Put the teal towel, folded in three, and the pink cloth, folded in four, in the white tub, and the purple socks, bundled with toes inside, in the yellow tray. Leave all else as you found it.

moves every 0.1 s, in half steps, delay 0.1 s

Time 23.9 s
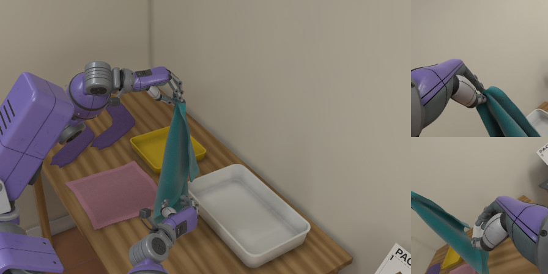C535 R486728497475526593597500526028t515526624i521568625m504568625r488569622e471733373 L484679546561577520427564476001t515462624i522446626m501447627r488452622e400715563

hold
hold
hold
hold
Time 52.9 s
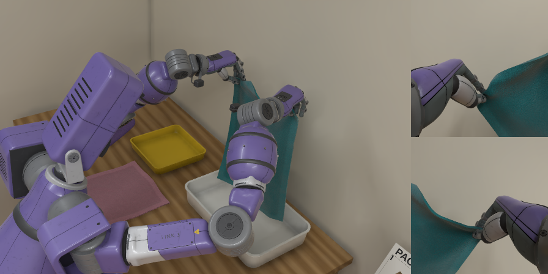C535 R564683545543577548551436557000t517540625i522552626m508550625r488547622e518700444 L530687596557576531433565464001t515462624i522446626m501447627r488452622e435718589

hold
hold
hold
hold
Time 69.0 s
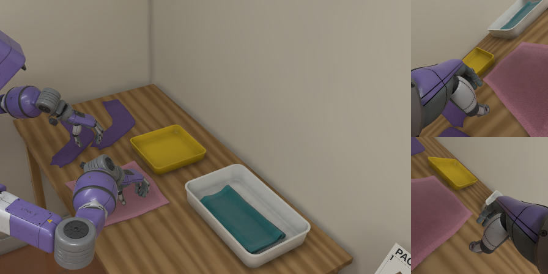C535 R448775554506600507566491574046t515516624i521577626m504577626r487578622e429728458 L402775625508600503406508468046t515483624i521423625m504423625r488422622e306749639

R496546540496518503500 L528546491498486504500
R491564556495524506500 L539564487497480507500
R490570564495526506500 L544572487497476507500
R491568562495526506500 L542568486497476505500
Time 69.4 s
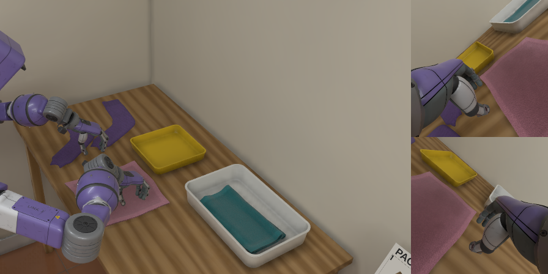C535 R446788566502600502578497562046t515516624i521577626m504577626r487578622e432736473 L410788623503600501411503455046t515483624i521423625m504422625r488422622e316757634

R491552547496520505500e503528570 L531552490498482504500
R495534529497512501500e499514544 L520534494498490504500
R499514513500506500500 L509516495
R498504504 L504504497500498500500
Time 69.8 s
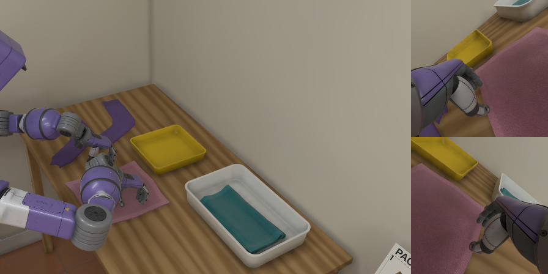C535 R445796573500600500584500554046t515516624i521577626m504577626r487578622e432740484 L414796622500600500415500447046t515483624i521423625m504422625r488422622e322761630

hold
hold
hold
hold
R500506500 L500506500
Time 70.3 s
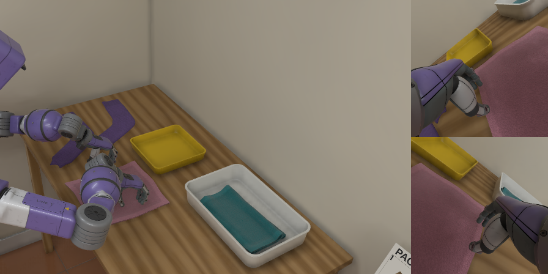C535 R445796573500600500584500554046t515516624i521577626m504577626r487578622e432740484 L414796621500600500416500446046t515483624i521423625m504422625r488422622e322761630

R500514500 L500512500
R500524500 L500524500
R500532500 L500532500
R500536500 L498538499
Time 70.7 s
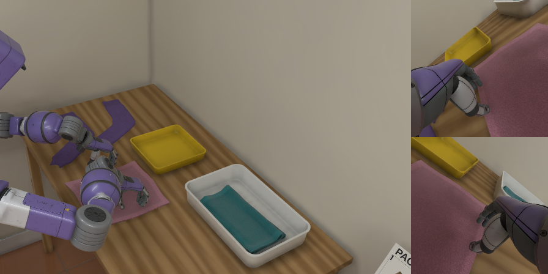C535 R445801573500600500584500554046t515516624i521577626m504577626r487578622e431742484 L414801621500600500416500446046t515483624i521423625m504422625r488422622e321763629

R500534500 L500534500
R500528500 L500526500
R500518500 L500516500
L500508500
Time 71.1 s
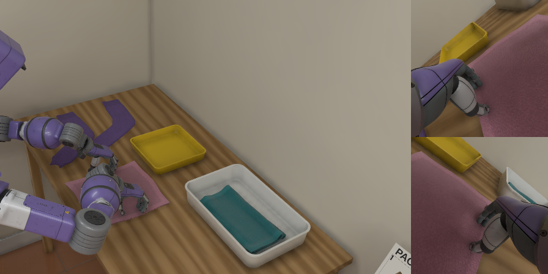C535 R445806573500600501584499554046t515515624i521577625m504577625r487578622e430745485 L414806621500600500416500446046t515484624i521423625m504423625r488422622e320765628

Rt500501500 L500508500
Rm501501500
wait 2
Rm500501500 L500506500
R500504500t500504500i500497500m500498500r500496500 L500504500t500496500i500502500m500502500r500503500
Rt500505500i500495500m500496500r500494500 Lt500494500i500504500m500504500r500505500
Rt500505500
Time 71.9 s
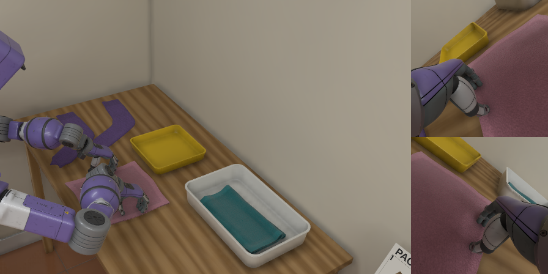C535 R445806573500600501584499554042t515518624i521574625m504575625r487573622e430745485 L414806621500600500416500446042t515481624i521425625m504425625r488426622e321765628

Rt500505500i500495500m500496500r500494500 Lt500495500i500505500m500504500r500505500
Rt500505500i500495500m500496500r500494500 Lt500495500i500504500m500504500r500505500
Ri500495500m500496500r500494500 Li500504500m500504500r500505500
Rt500505500i500494500m500496500r500494500 Lt500495500i500505500m500504500r500505500
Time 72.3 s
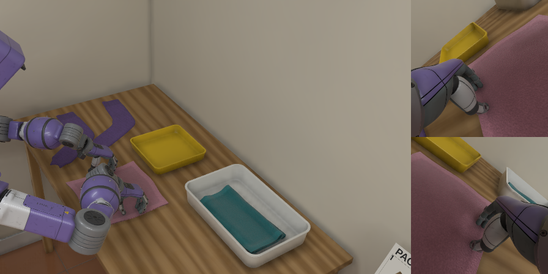C535 R445806573500600501584499554035t515520625i521570626m504571625r487567622e430745485 L414806621500600500416500446035t515478625i521428625m504428625r488431622e321765628

Rt500505500i500494500m500496501r500494500 Lt500495500m500504500r500505500
Rt500506500i500494500m500496501r500494500 Lt500494500i500505500m500504500r500505500
Rt500506500i500493500m500495500r500494499 Lt500494500i500505500m500504500r500505500
Rt500507500i500493500m500494500r500494499 Lt501493499i500505500m500504500r500505500
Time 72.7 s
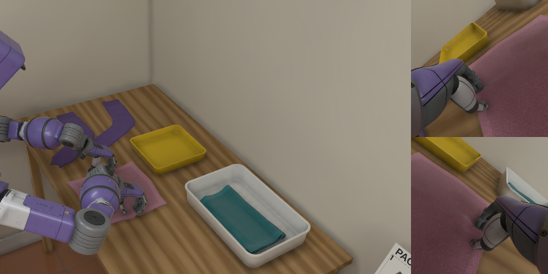C535 R445806573500600501584499554026t515524625i521564626m504566626r487560622e430745485 L414806621500600500416500446027t514475625i521433625m504433625r488437622e321765628

Rt500507500i500493500m500494500r500494500 Lt501493499i500505500m500504500r500505500
Rt500507499i500492499m500495500r500495500 Lt500493499i500506500m500504500r500505500
Rt500508499i500492499m500495500r500495500 Lt500495500i500506500m500504500r500505500
Rt500508499i500492499m500494499r500494500 Lt500496500i500506500m500505500r500505500
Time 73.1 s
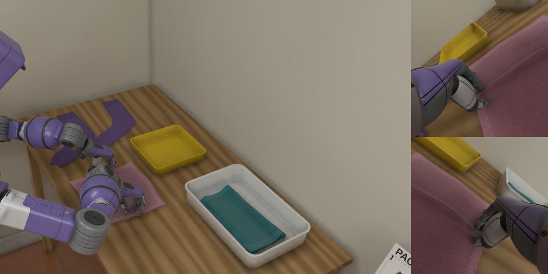C535 R445806573500600501584499554012t515531625i521556626m504559625r487553622e430745485 L415806621500600500416500446016t515469625i521440626m504438625r488443622e321765628

Rm500495500r500495500 Lt500495500i500506500m500504500r500505500
Rt500502500i500493499m500495500r500495500 Lt500494500i500506500m500504501r500505500
Rm500495500 Li500507499m500505500r500505500
Ri500497499m500494499 Lt500493499i500508499m500505500r500505500
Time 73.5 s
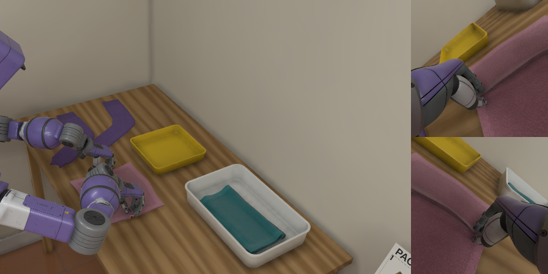C535 R445806573500600501584499554007t515531625i521553626m504554626r487548622e430745485 L415806621500600500416500446009t515467625i521444626m504443626r488449622e321765628

Rm500494499 Lt500497499i500505499m500506499r500504500
Rt500502499m500494499 Li500503499m500506500
Rt500505499i500499499m500496499 Lm500506499
Rt502520494i499489496m500495497 Lm500507499
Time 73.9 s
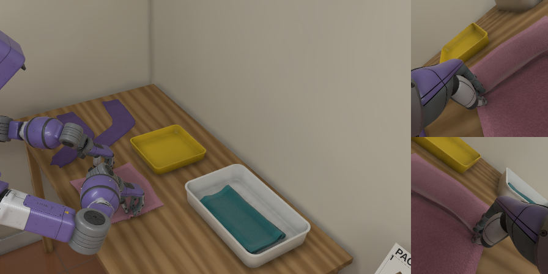C535 R445806573500600501584499554006t515530625i521550626m504551626r487547622e430745485 L415805622501600500416500446008t515468625i521445626m504446626r488453622e321765628

Rt504534487i498482492m501492495 Lt500495499i500504499m500502499
Rt505543479i497476488m501489493 Lt501481494i499511496m500506497
Lt503467486i498520492m501510494
Rm500489493 Lt505459479i498524488m501513493
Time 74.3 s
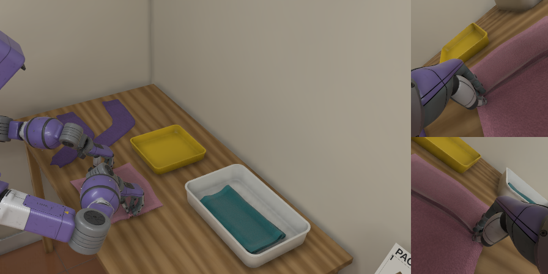C535 R445805573500600501584499554000t516535624i521550626m505550625r487547622e430745485 L415806621501600500416500446003t516465624i522447626m504447626r488453622e321765628

Rt505540479i497475487m500488493 Lm501513493
hold
Rm502490495 Lt505461480i498524488
Lm502514493
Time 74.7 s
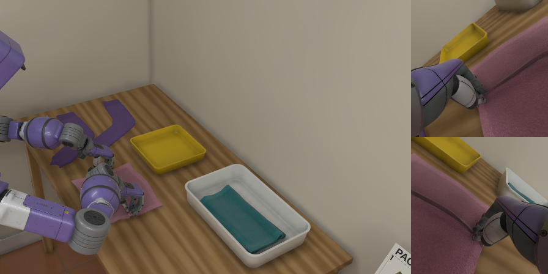C535 R445805573500600501584499554000t516535624i521551626m504549624r487547622e430745485 L415806621501600500416500446002t515464624i521447626m503447626r488453622e321765628

R501506498i497474486 L497504501i498525488
R502494501498498499500 L493492501500498500500t505461479e497494507
R504476506501494498500 L490476502501494498500e495490511
R505448513502488496500e512468499 L485448504504488497500e497486512
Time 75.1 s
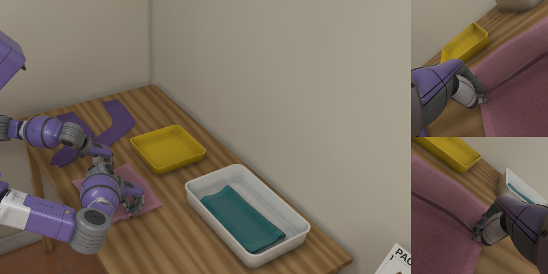C535 R446802574501600501583498556000t516536624i521551626m504549625r487547622e431744485 L413802622501600500417501444002t516464624i522447626m509446627r488453622e320764629

R509424519504484495500m501489494 L478424505504484495500t504460479e498480514
R511422527504478495500 L478424505504484495500
R515432534504474495500 L480434504505486498500m496515492
R519446544506470496500 L486448502505488498500
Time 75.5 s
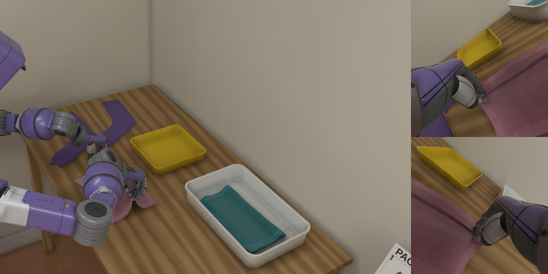C535 R448788580504600504574494567000t516536624i521552626m503548624r487547622e433736485 L409788622504600504424506436002t516464624i522447626m509446627r488453622e320760632

R523458550506466496500t504539479 L490458502505490498500
R524466553506464496500 L494466499507490499500
R524468553508462497500 L494470499507490499500
R524470553508462497500 L494470499505492498500
